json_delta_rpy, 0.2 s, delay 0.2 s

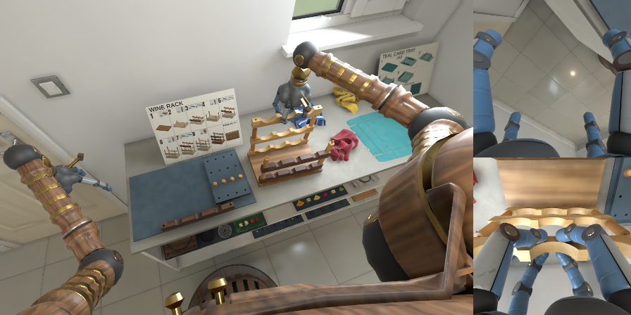R 674 -437 260, 0 2 -100, 74 67 1, 30, tips 0 -25 177, 23 -2 177, -1 25 177, -24 2 178. L 638 479 125, 0 0 -100, 0 -100 0, 195, tips 0 110 179, 110 0 179, 0 -110 179, -110 0 179. Base. Head -18 56. Camera 105 -23 942, 53 -17 -83, -30 -95 0

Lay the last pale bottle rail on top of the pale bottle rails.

{"right": {"position": {"x": 0.0, "y": 0.4, "z": -4.4}, "grip": 0.07}}
